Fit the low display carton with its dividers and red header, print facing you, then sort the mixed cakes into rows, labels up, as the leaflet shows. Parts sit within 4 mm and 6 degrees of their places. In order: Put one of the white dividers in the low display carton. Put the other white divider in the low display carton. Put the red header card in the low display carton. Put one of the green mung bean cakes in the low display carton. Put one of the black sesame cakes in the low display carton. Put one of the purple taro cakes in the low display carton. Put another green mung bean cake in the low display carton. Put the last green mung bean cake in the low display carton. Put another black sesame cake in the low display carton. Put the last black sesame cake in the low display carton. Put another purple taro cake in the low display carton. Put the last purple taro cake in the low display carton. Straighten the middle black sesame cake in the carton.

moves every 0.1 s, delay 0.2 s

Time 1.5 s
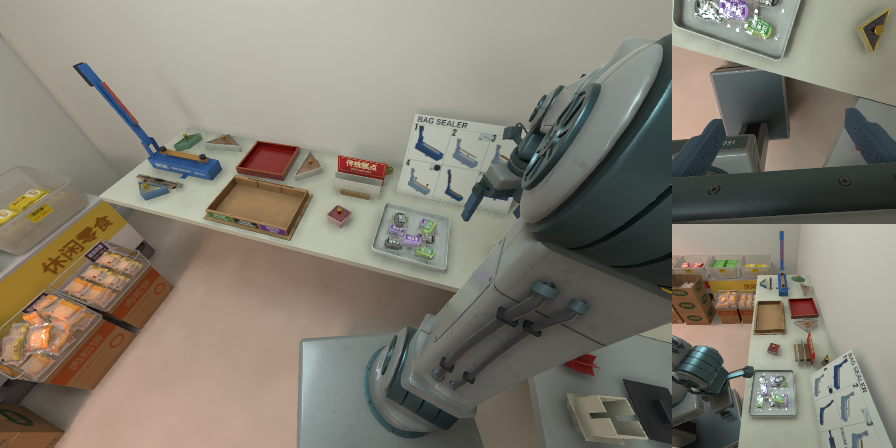C550 R585604341500600501600500507110e539518272 E496551

hold
B501500503
B503500509
B506500520
B509500531
R499500501 B513500541
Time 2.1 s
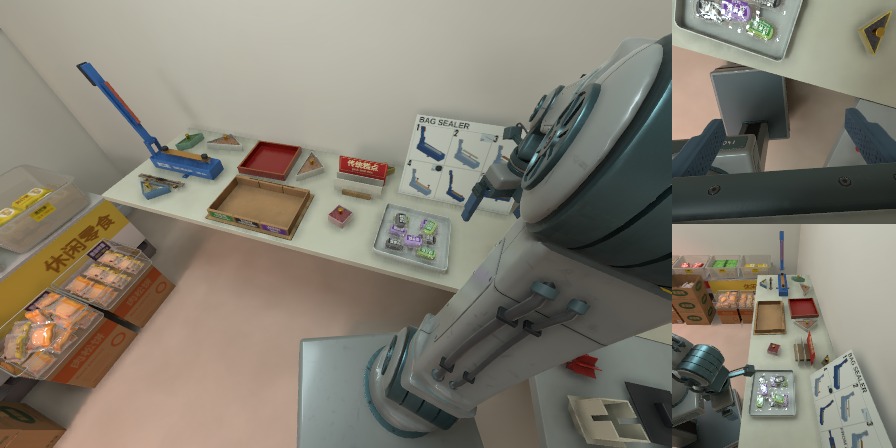C550 R585604342500600501600500507110e539518272 E496551

B516501550
B518501558
B520501565
B522501570
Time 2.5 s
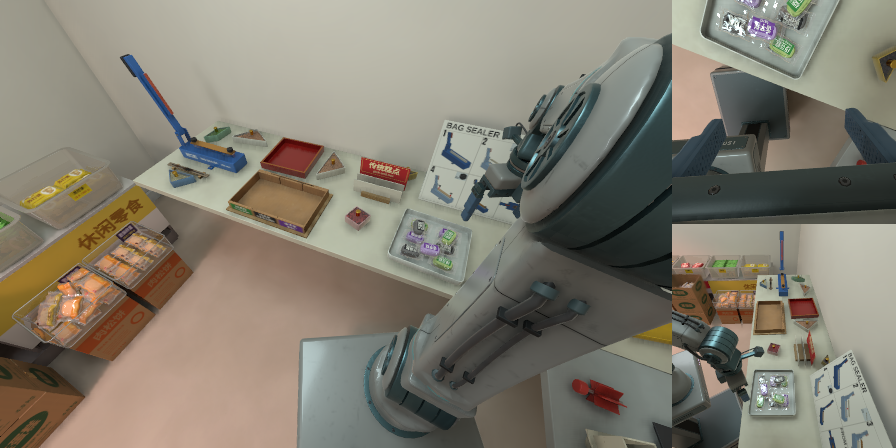C550 R585604342500600501600500507110e538518272 E496551

B525502577
R499500501 B526502583
B527502586
B527502587
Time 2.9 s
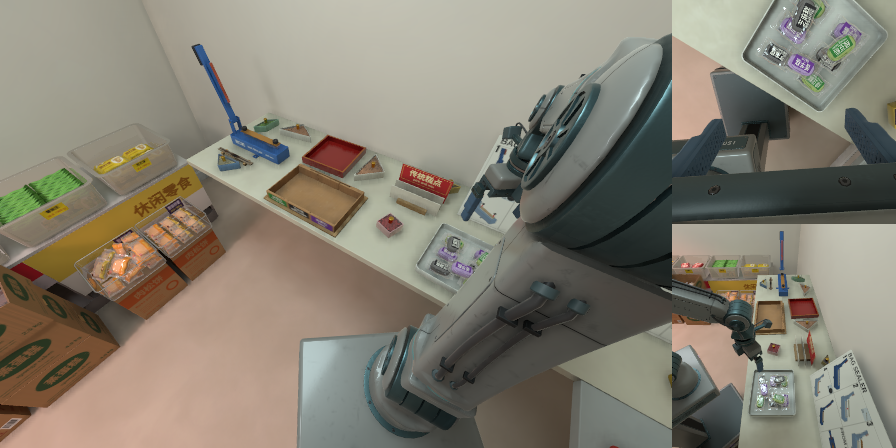C550 R585604342500600501600500507110e539518271 E496551

B528503588
B528503589
B527503586
B526502582
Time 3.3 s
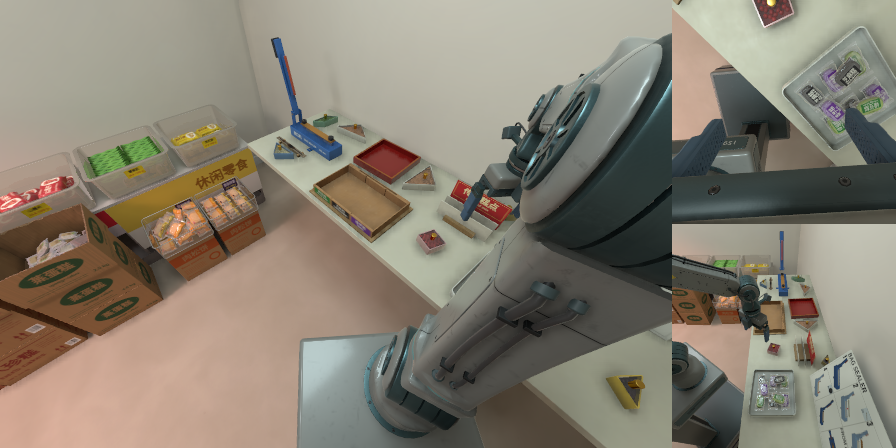C550 R584604342500600501600500507110e539518271 E496551

B525502578
B524502574
B522502569
R500500499 B520502561
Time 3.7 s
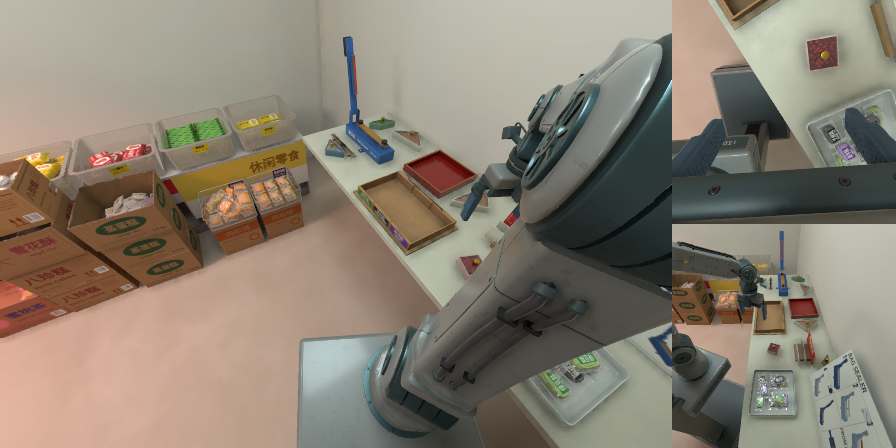C550 R585604342500600501600500507110e538518272 E496551

B517501552
B514501543
B511501534
R501500499 B508501526
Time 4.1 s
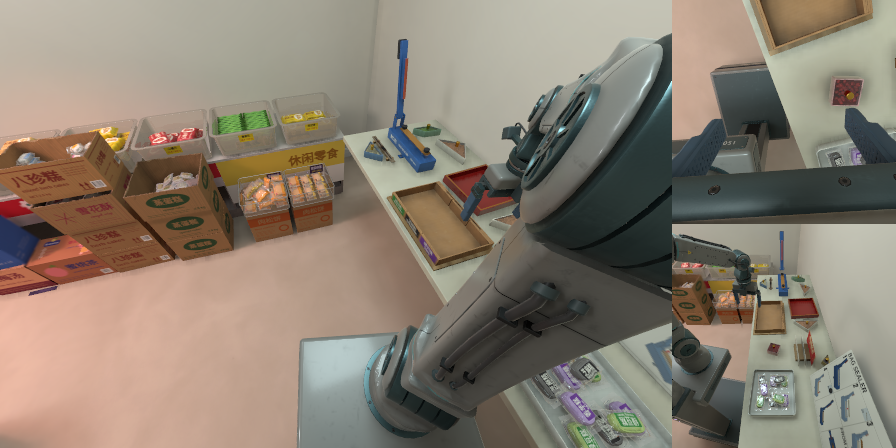C550 R585604342500600501600500507110e539518272 E496551

B505501516
hold
hold
hold
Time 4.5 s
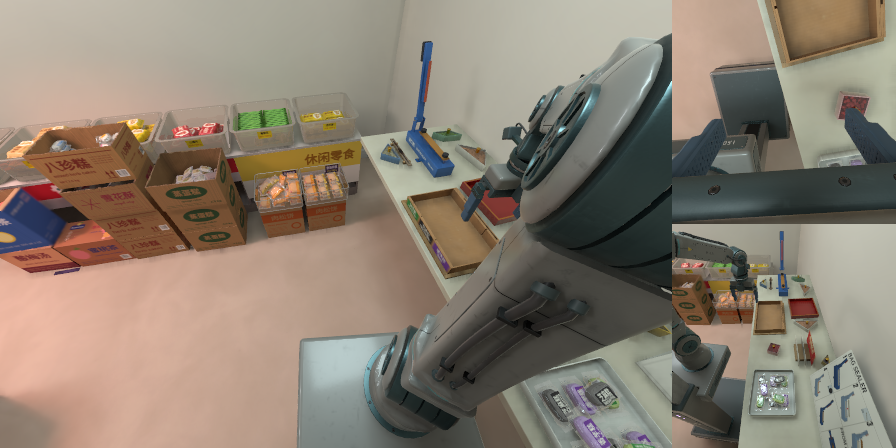C550 R585604341500600501600500507110e539518272 E496551

hold
hold
B500500500 E497500
E482499
E456497
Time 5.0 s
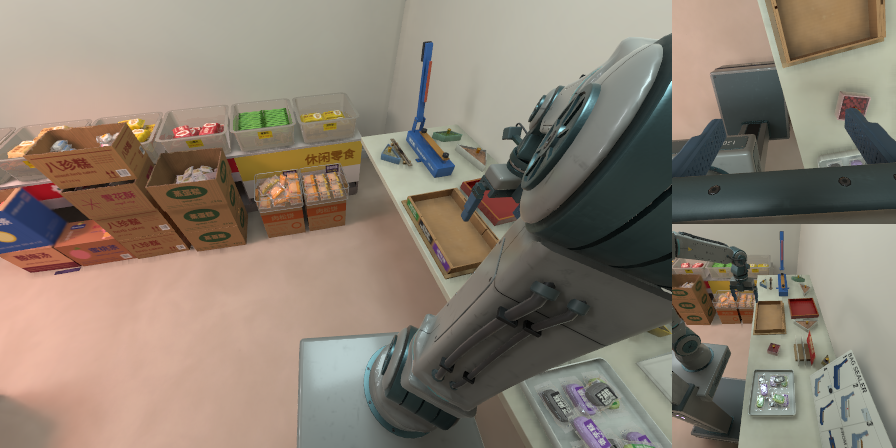C550 R585604342500600501600500507110e539518272 E496551

E423495
E390494
E364492
E345491
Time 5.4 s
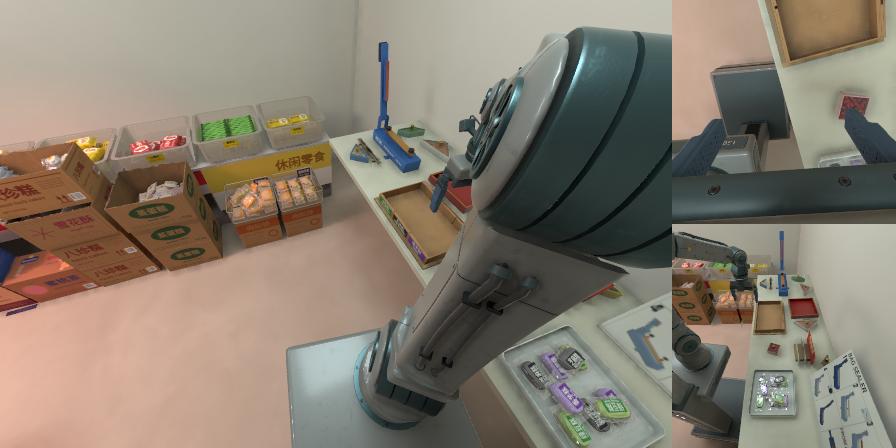C550 R563605355500600501597500526110e530518279 E486550

E336491
E337491
E348492
E368492
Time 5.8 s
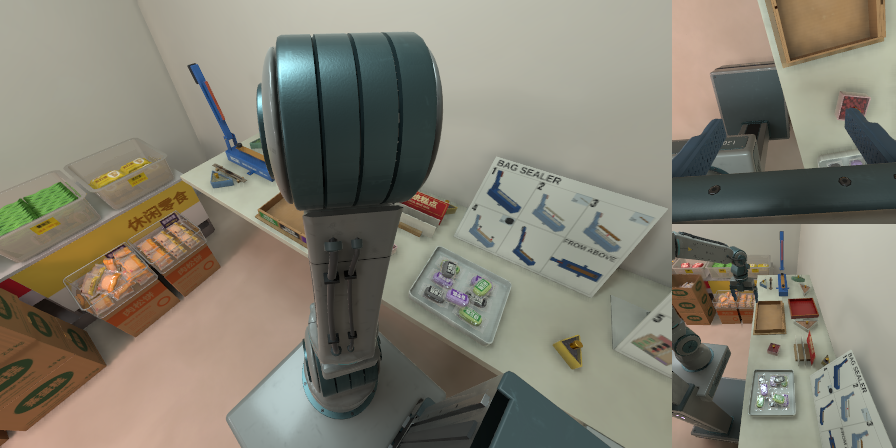C548 R477605368499600500564500577110e496519287 E450548

E397494
E432496
hold
hold
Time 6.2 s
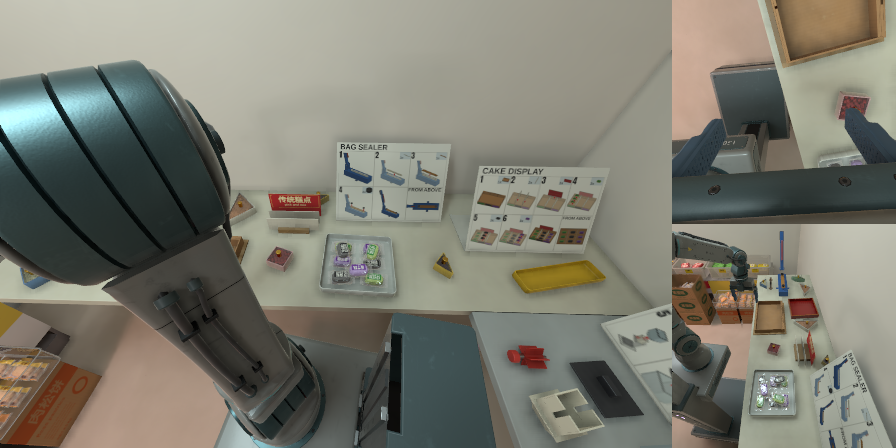C546 R409606337499600500515500599110e466520276 E419546

hold
hold
hold
hold
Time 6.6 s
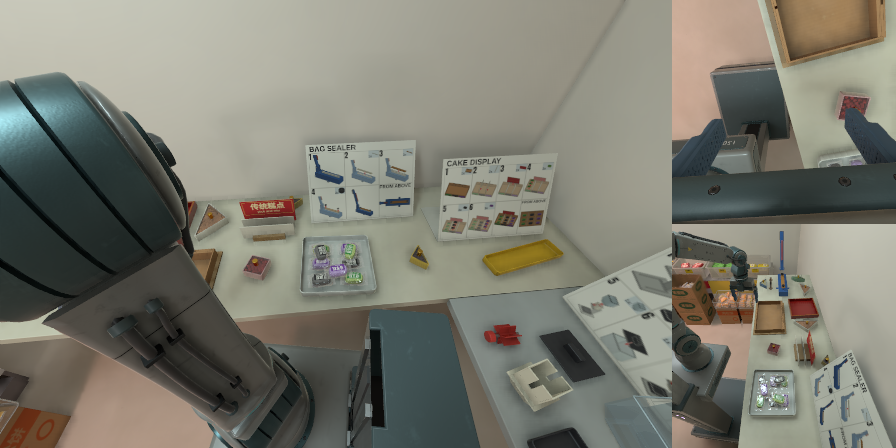C546 R400606329499600500507500600110e463520273 E414546

R501501502500500500460
R507503510500499500460
R514507520500499500460
R523511532500498500460
R529515541500498500460
R532517547500497500490
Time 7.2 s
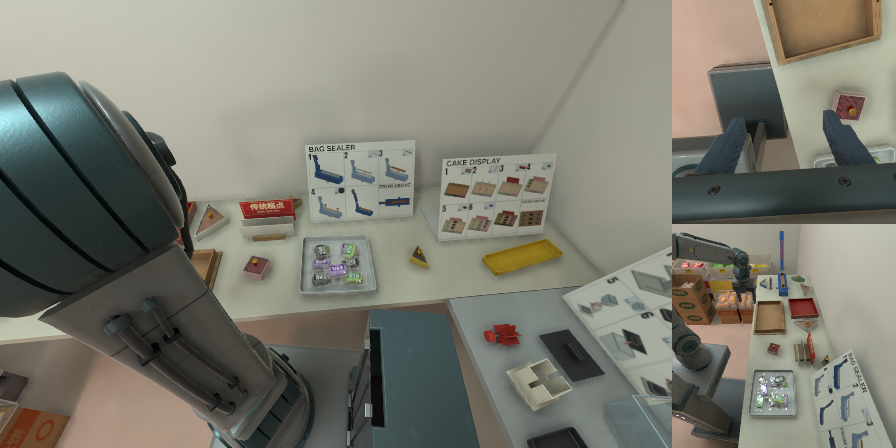C546 R403607333499600500506500600063e462520274 E414546

R534517549500497499500
R534517549500497499500
R534517549500497500500
R535518549500497500500
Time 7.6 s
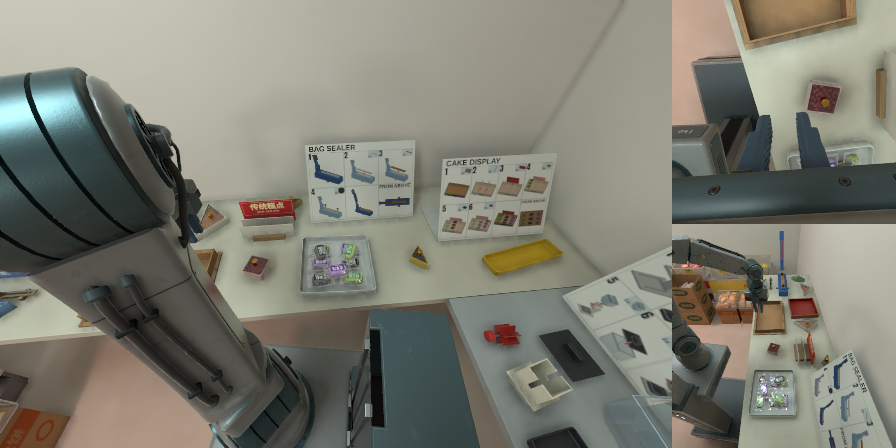C546 R415614350499600499502501600022e457521282 E414546

R535518550501497500500
R534518549501497500500
R534517549501497500500
R534517549500497500500
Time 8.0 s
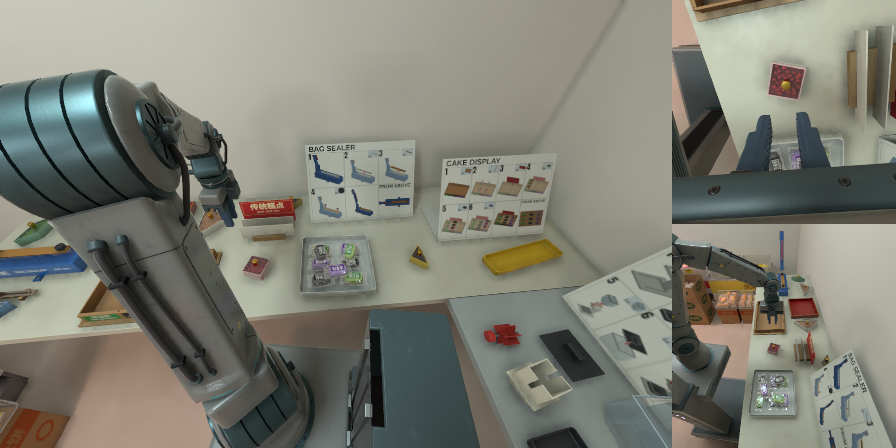C546 R427620368499600499498501600022e451525295 E414546

R534517549500497500500
R534518549501497500500
R533520547501497499500
R526527538
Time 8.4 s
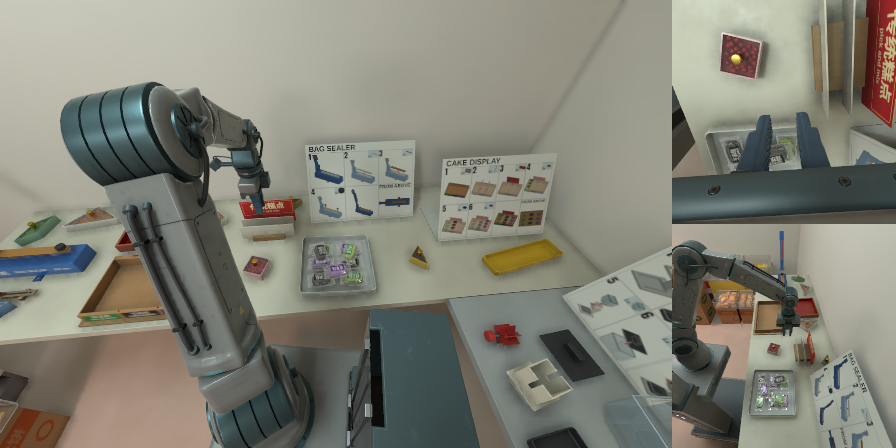C546 R442628391499600499493501600022e449532312 E414546

R518534528501499500500
R509532515501499500500
R504525505
R500514500
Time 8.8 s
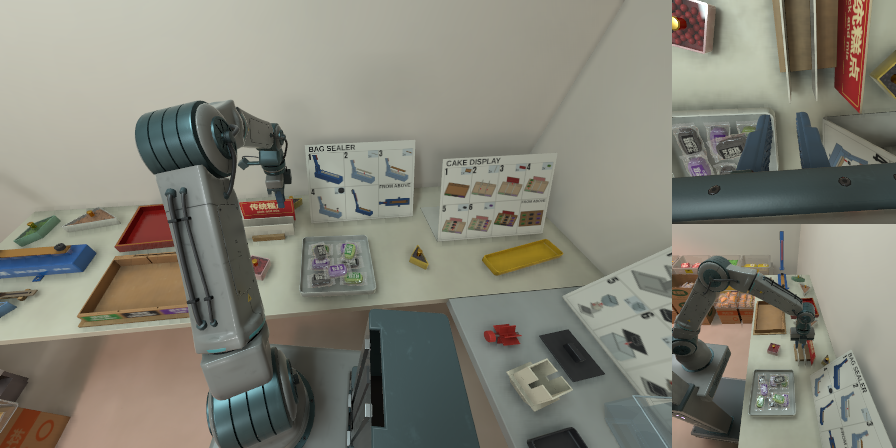C546 R453638406500600499490501600022e450543327 E414546

hold
hold
hold
hold
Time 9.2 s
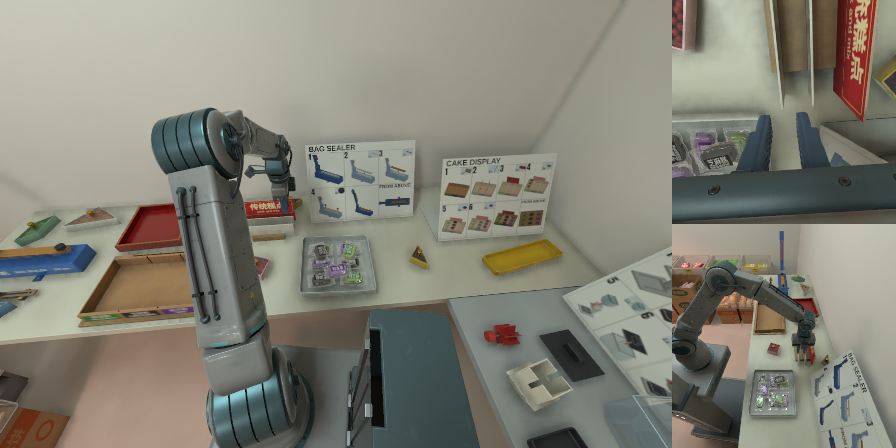C546 R454645408500600500490500599022e450545331 E414546

R494510499501500500500
R488521497502500501500
R481533495503500501500
R480537495504500500500
R485537497
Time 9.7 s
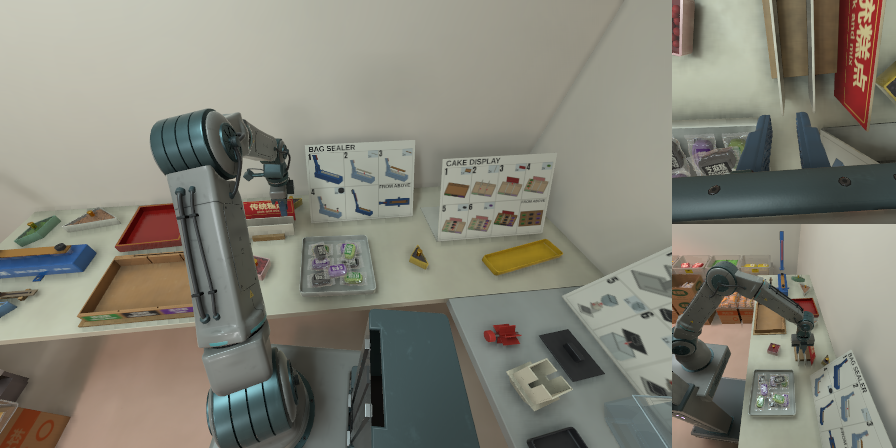C546 R452649408500600501490499599022e449546332 E414546

R493532500
R499527501
R500522501
R499513500
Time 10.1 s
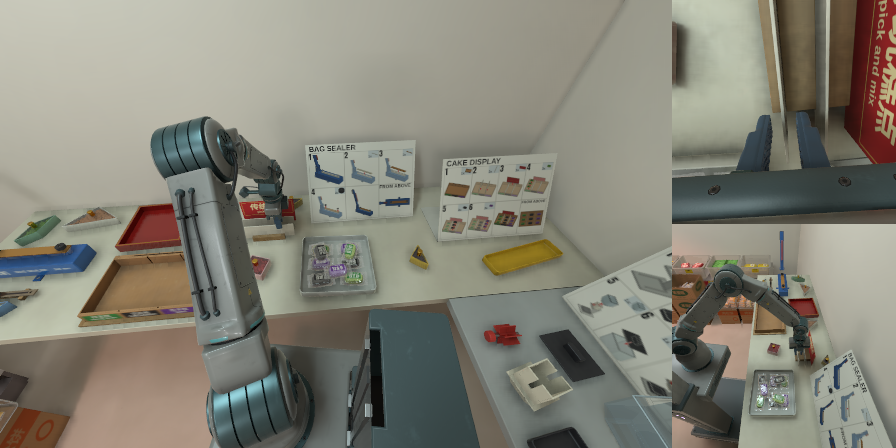C546 R446664406500600505490495599022e445551335 E414546

hold
hold
hold
hold
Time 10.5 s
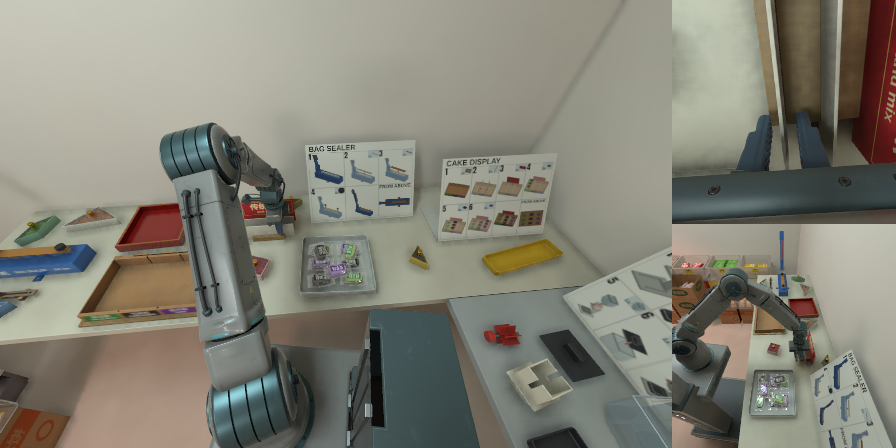C546 R446670407500600505490495599022e445554338 E414546

R501500500500500500478
hold
R500500500
hold
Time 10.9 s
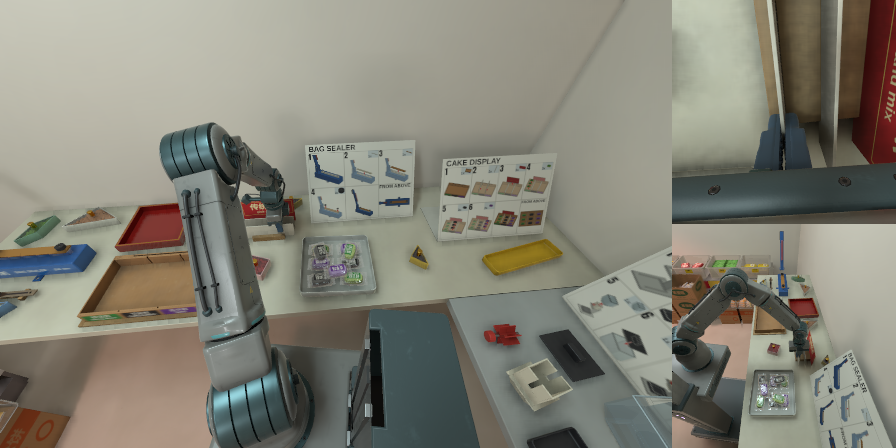C546 R446669407500600505490495599002e445554338 E414546

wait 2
R500487500
R500471499
R500454499
R499445498
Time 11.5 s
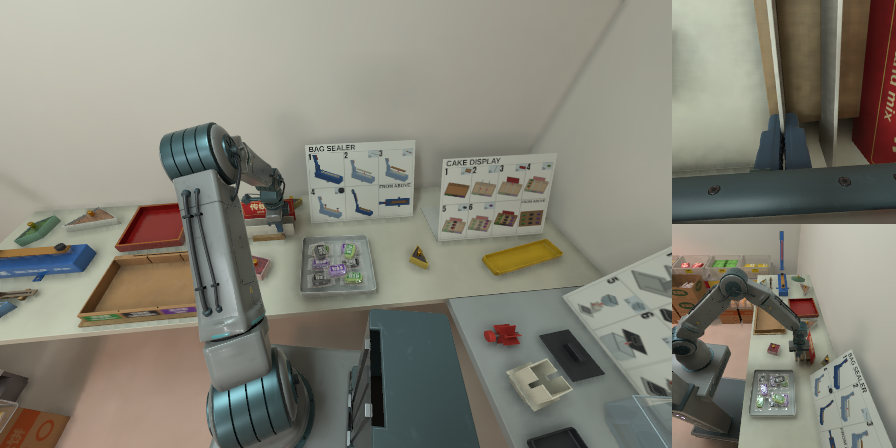C546 R446668407500600505490495599002e445553337 E414546

R490442494500504500500
R479447486500509500500
R464464477500516500500
R452482470499521500500
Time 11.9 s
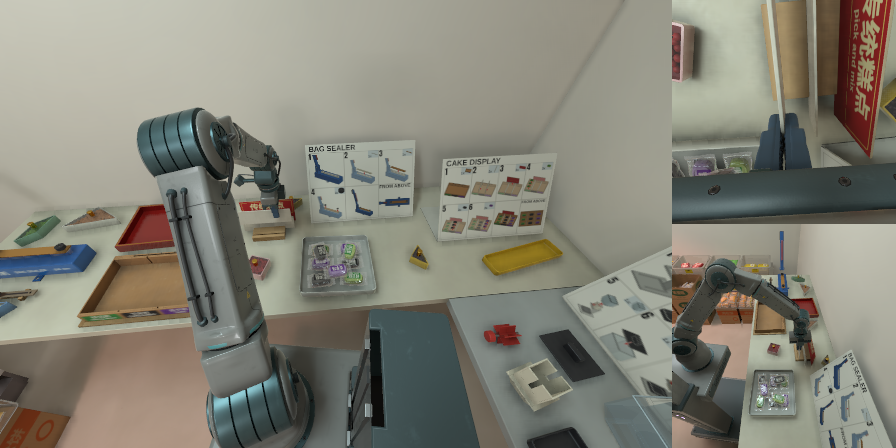C546 R446651406500600505490495599002e446543328 E414546

R445494466499523500500
R444499465499524500500
R445499465499524500500
R445500465499524500500e473499476
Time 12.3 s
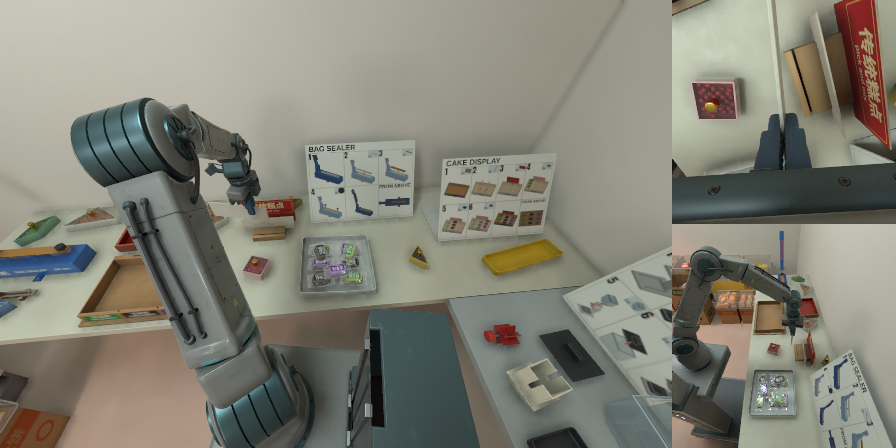C546 R430638396500600505514495599002e439537316 E414546

R444500465499524501500
R444501465500524501500
R445500465500524501500
R444500465499524501500
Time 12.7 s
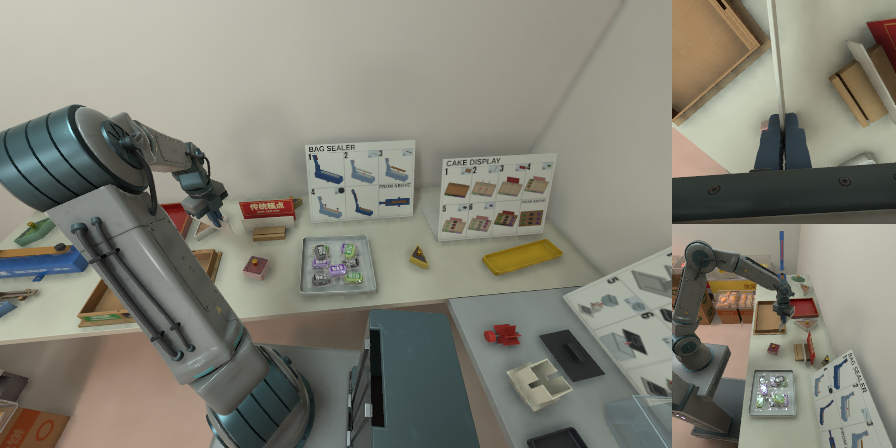C546 R405638380501600503549497587002e429536306 E414546

R444500465499524501500
R444500466500524501500
R444500465500524501500
R444500465500524501500
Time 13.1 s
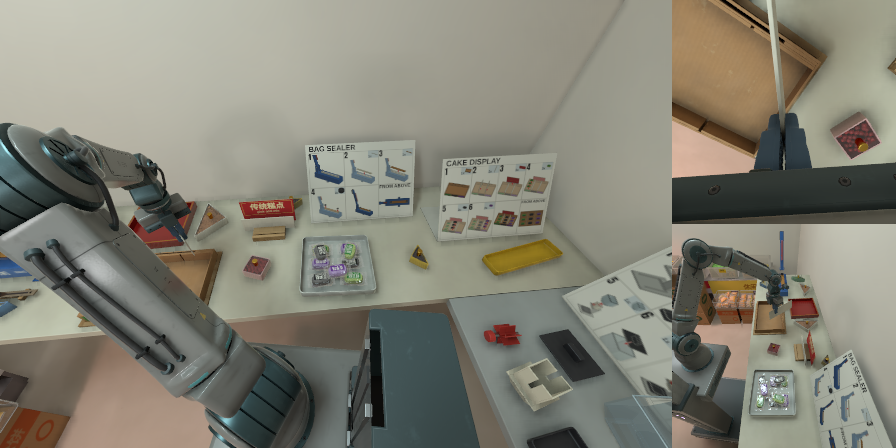C546 R383638366501600502575498566002e419538297 E414546

R444500465500524501500
R445502466500524501500
R450510469500522501500
R457520474500518501500
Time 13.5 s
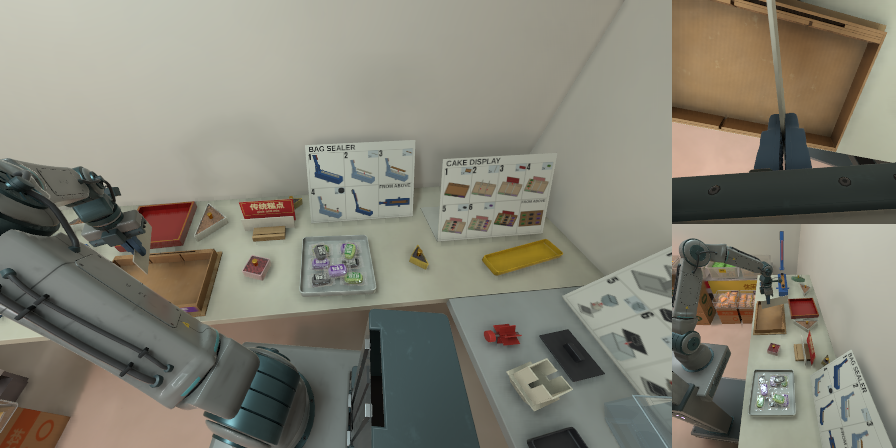C546 R363638353501600501591499541002e409542289 E414546

R472531482500512501500
R485537491500507501500
R496535497e486516500
R499527500
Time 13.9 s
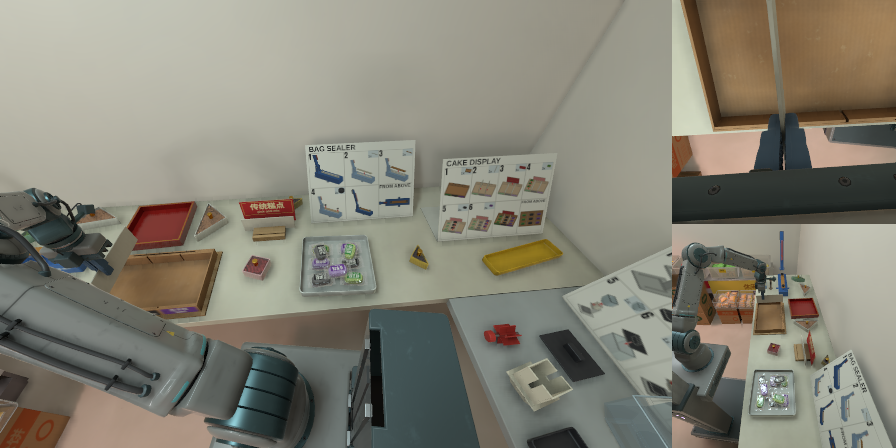C546 R343645340501600501599499512002e399550284 E414546

R500515500
hold
hold
hold
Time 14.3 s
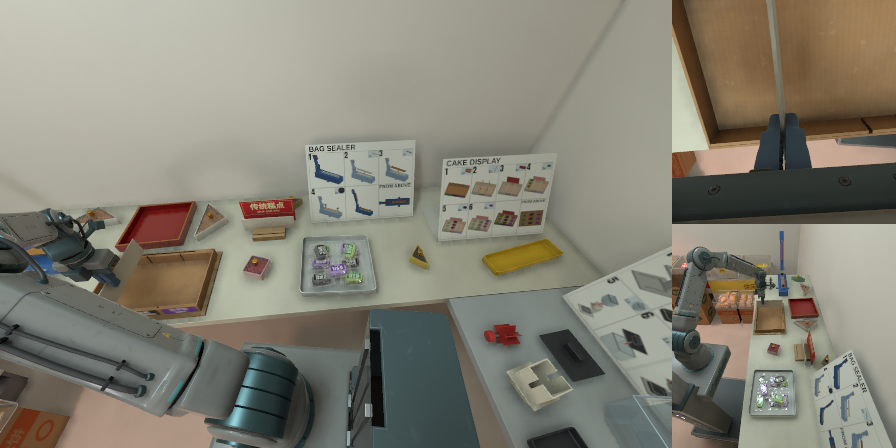C546 R342656340500600501600500510002e395555284 E414546

R501500500
hold
R501502498500500501500
R502504496
R502506496501500501500
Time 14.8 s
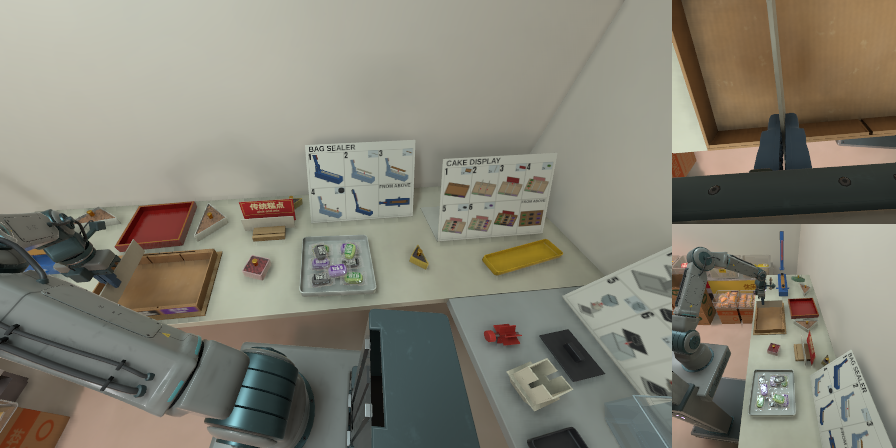C546 R342656340500600501600500510002e395555284 E414546

R500506499
R500506500501500500500
R500505500
R500504499
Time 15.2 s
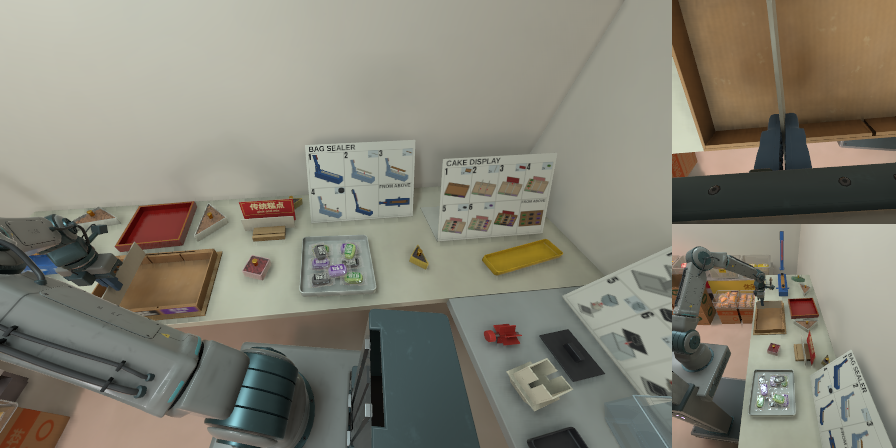C546 R342658339499600501600501510002e395555283 E414546

R500504499
R500504500499500500500
R500504500498500500500
hold
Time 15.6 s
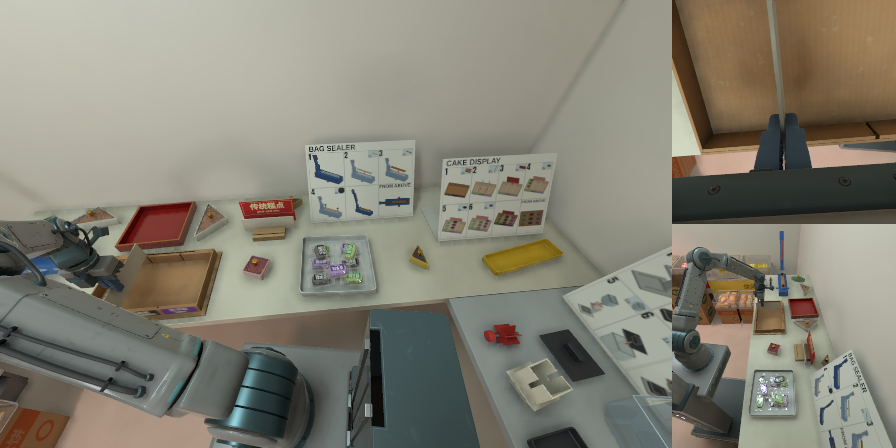C546 R342660338499600502600501510002e394556283 E414546

hold
hold
R500504500
R500509501
R500514500
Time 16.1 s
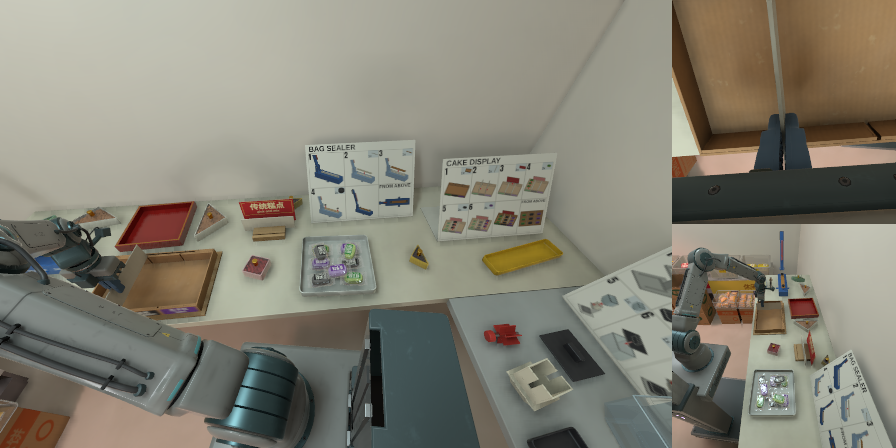C546 R342661338499600500600501510002e394556284 E414546

R501515500
R501514500
R500511501
R500508500
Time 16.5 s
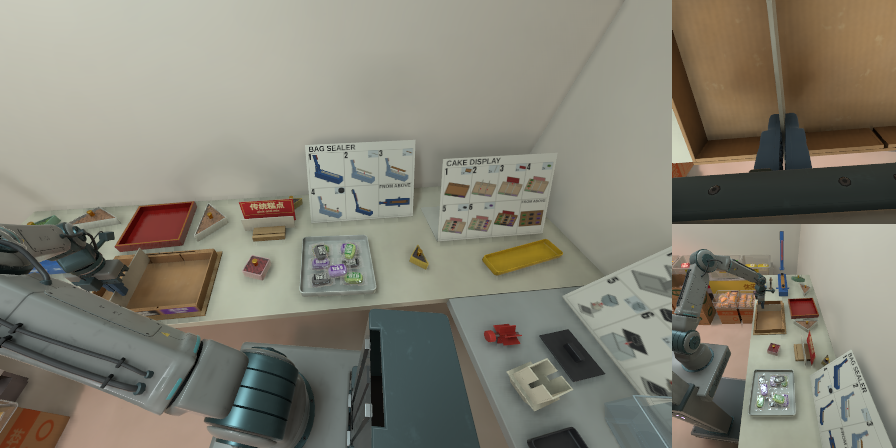C546 R342666338499600500600501510002e393559285 E414546

R500505500
R500503500
hold
hold
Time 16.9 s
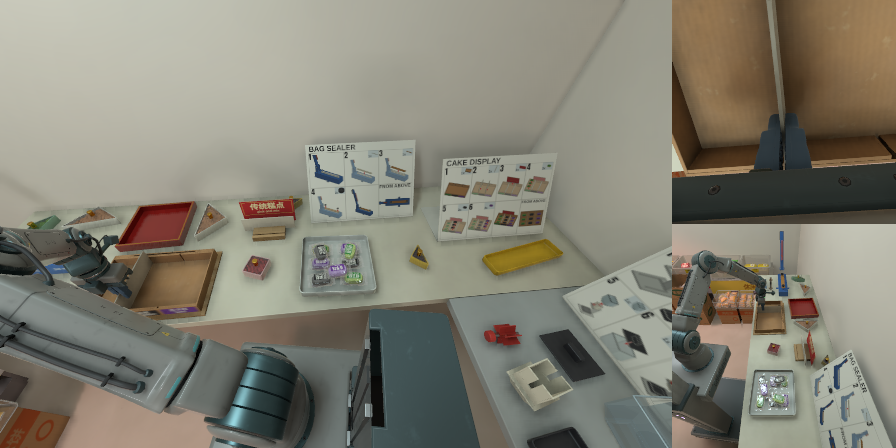C546 R342669339499600500600501510002e392560286 E414546

R500500500500500500520
hold
hold
hold
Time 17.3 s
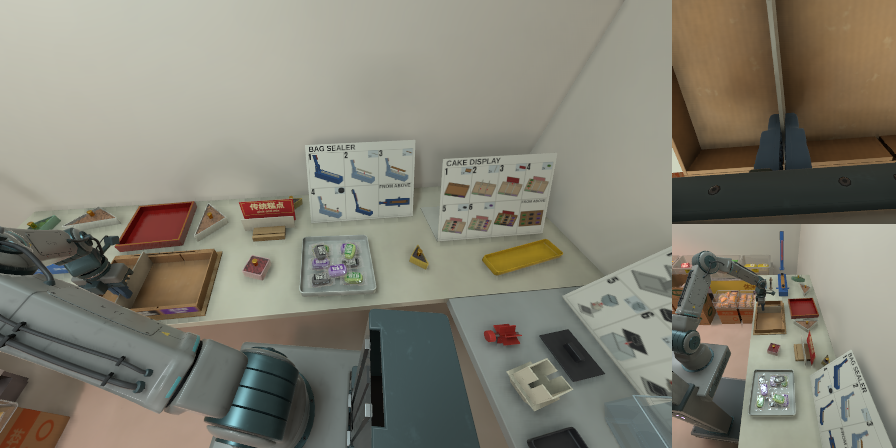C546 R342670339499600500600501510009e391561286 E414546

hold
hold
R500485500
R500469500
R501451501500499500500
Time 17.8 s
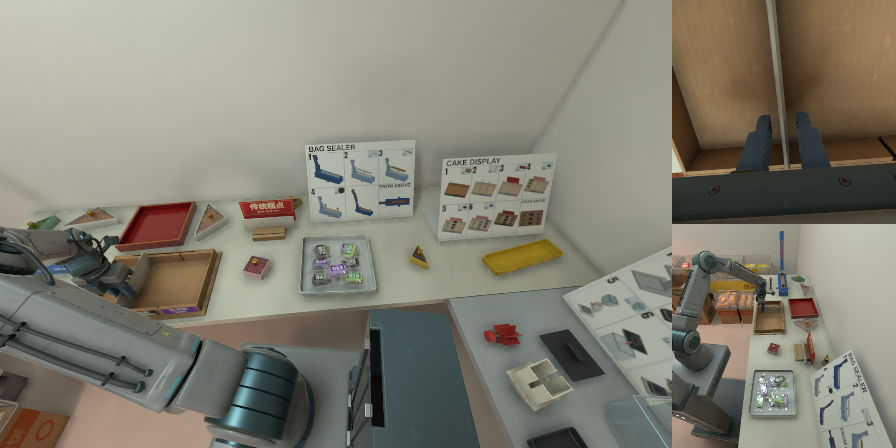C546 R342670339499600500600501510022e391561286 E414546

R505444503500498500500
R518446513500493500500
R534456524500486500500
R547474534500481499500
